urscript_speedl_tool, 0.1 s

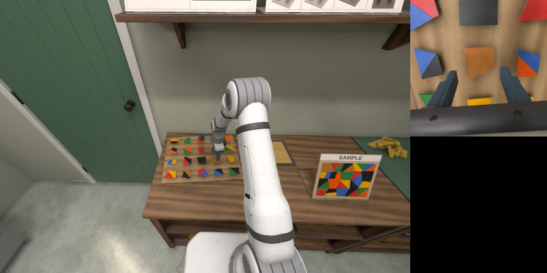R 68 719 589, 0 100 0, -15 0 99, 59. Base. Camera 1568, 0 70 72, 100 0 0

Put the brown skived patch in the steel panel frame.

speedl(in_tool([0.000, 0.011, 0.074, 0.00, 0.00, 0.00]), a=5)
rq_move(117)
set_base([0.000, 0.000, 0.00])
